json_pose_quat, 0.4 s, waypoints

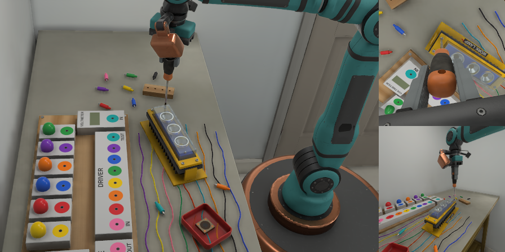R 602 -29 230, 0 0 -100, -88 47 0, 32. Camera 772 1084 971, -17 -74 -65, -99 13 10
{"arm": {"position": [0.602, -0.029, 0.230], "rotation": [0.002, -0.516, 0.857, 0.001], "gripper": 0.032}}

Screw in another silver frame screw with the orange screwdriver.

{"arm": {"position": [0.603, -0.029, 0.224], "rotation": [-0.002, -0.763, 0.646, 0.001], "gripper": 0.023}}
